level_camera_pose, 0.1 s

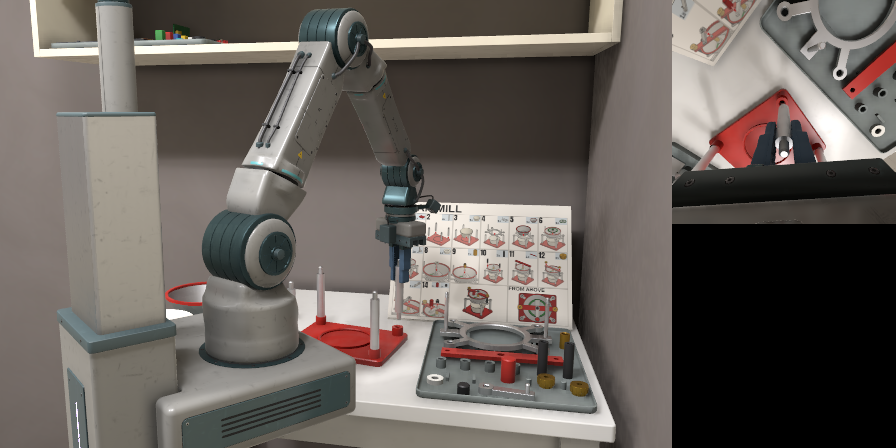R 134 348 1338, 0 100 0, 58 0 -81, 17. Base. Camera 495, 0 17 98, 100 0 0
R534587585500600500558500419017 B500500500

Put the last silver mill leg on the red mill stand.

R533588585500600500558500419000
